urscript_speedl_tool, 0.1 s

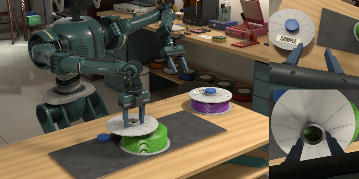R -22 705 1554, -1 100 -1, 85 1 53, 57. L 196 645 1988, 34 74 -59, -82 -8 -57, 56. Base. Camera 1679, -1 35 94, 100 3 0

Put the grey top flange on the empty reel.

speedl(in_tool([-0.011, 0.127, -0.006, -0.02, -0.05, -0.30]), a=5) # right
rq_move(145) # right
speedl(in_tool([0.000, 0.000, 0.000, 0.00, 0.00, 0.00]), a=5) # left
rq_move(124) # left
set_base([0.000, 0.000, 0.00])
